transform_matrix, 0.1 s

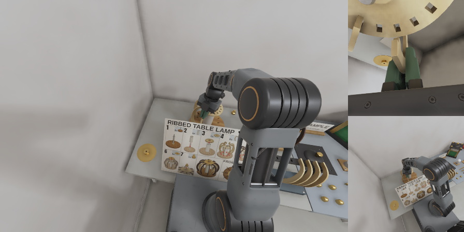R 462 98 200, -23 14 -96, -52 -86 0, 4. Base. Camera 14 179 737, 61 10 -79, 17 -99 0
matrix: 0.825 -0.516 -0.228 0.462 -0.497 -0.856 0.140 0.098 -0.268 -0.002 -0.963 0.200; gripper: 0.004
base: 0.000 0.000 0.000

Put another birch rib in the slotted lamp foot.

matrix: 0.825 -0.516 -0.229 0.462 -0.497 -0.856 0.140 0.098 -0.268 -0.002 -0.963 0.198; gripper: 0.000
